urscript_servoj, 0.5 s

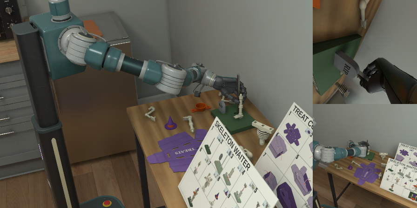R joints 64 34 -92 74 3 -90 23, 642 -341 918, -5 -97 -25, 98 0 -20, 6, tips 15 37 124, 20 59 125, 4 57 125, -12 56 122, -28 54 110. Torso joints 758. Base. Camera -353 -1643 1903, 36 78 -51, 88 -47 -8
servoj([1.1103, 0.6017, -1.6051, 1.2888, 0.0448, -1.5722, 0.3972])
rq_move(240)
set_thumb([0.015, 0.037, 0.124])
set_index([0.020, 0.059, 0.125])
set_middle([0.004, 0.057, 0.125])
set_ring([-0.012, 0.056, 0.122])
set_little([-0.028, 0.054, 0.110])
set_torso([0.758])
set_base([0.000, 0.000, 0.0000])

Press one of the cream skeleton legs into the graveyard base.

servoj([1.1000, 0.5952, -1.6065, 1.2762, 0.0391, -1.5648, 0.4065])
rq_move(255)
set_thumb([0.016, 0.072, 0.106])
set_index([0.020, 0.038, 0.115])
set_middle([0.004, 0.047, 0.119])
set_ring([-0.012, 0.050, 0.119])
set_base([0.000, 0.000, 0.0001])
